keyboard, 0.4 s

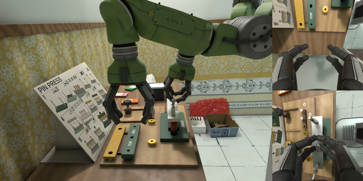R 127 280 756, -18 94 29, 97 23 -12, 0, tips 18 -8 143, 18 4 141, -18 13 146, -18 -12 146. L -31 224 485, 0 100 0, 99 0 -12, 52, tips 18 34 147, 18 -34 147, -18 -34 146, -18 34 147. Base. Camera 420, -3 31 95, 100 9 0

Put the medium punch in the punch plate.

R> a10 f2 w1 k1 l11 z5 thumb 0 -3 1 index 0 3 2 middle 0 3 2 ring 0 -4 2
